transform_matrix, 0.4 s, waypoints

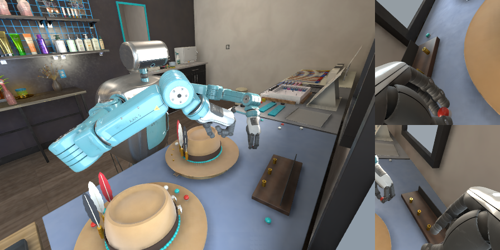R 562 -260 1062, -14 40 -91, 94 34 0, 9, tips 16 30 124, 16 64 125, 7 44 74. L 655 44 856, 1 0 -100, -38 93 0, 10, tips 15 -34 124, 24 -59 125, 6 -59 125. Base. Camera 666 -708 1320, -38 82 -44, 92 39 -6
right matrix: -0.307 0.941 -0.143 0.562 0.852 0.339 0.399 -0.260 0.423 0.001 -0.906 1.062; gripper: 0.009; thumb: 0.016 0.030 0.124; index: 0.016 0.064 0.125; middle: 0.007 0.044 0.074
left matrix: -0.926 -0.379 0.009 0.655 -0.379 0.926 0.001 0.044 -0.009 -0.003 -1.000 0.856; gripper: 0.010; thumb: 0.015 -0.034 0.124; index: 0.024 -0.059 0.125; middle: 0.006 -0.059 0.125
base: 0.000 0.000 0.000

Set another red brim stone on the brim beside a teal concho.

right matrix: -0.307 0.941 -0.143 0.562 0.853 0.338 0.398 -0.260 0.423 0.001 -0.906 1.062; thumb: 0.015 0.030 0.124
left matrix: -0.999 0.050 0.005 0.578 0.050 0.999 -0.004 0.067 -0.005 -0.004 -1.000 0.900; gripper: 0.000; thumb: 0.016 -0.046 0.120; index: 0.022 -0.053 0.123; middle: 0.006 -0.053 0.122
